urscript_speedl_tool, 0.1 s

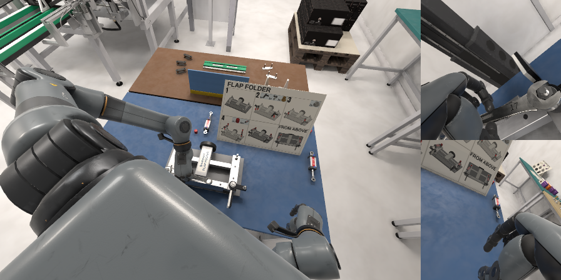R 275 615 67, 1 100 0, 65 0 76, 12, tips 17 27 124, 25 66 125, 6 44 74, -13 40 67. L -95 662 236, 19 98 -8, 5 7 100, 5, tips 17 -29 108, 25 -58 108, 6 -45 64, -14 -43 57. Base. Head 36 58. Camera 743, 0 85 53, 100 0 0

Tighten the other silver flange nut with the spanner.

speedl(in_tool([0.000, 0.000, 0.000, 0.00, 0.00, 0.00]), a=5) # right
rq_move(224) # right
set_thumb([0.000, 0.000, 0.000]) # right
set_index([0.000, 0.000, 0.000]) # right
set_middle([0.000, 0.000, 0.000]) # right
set_ring([0.000, 0.000, 0.000]) # right
speedl(in_tool([0.012, -0.030, 0.004, 0.06, 0.01, 0.38]), a=5) # left
rq_move(255) # left
set_thumb([0.000, 0.000, 0.000]) # left
set_index([0.000, 0.000, 0.000]) # left
set_middle([0.000, 0.000, 0.000]) # left
set_ring([0.000, 0.000, 0.000]) # left
set_base([0.000, 0.000, 0.00])
set_head([0.00, 0.00])
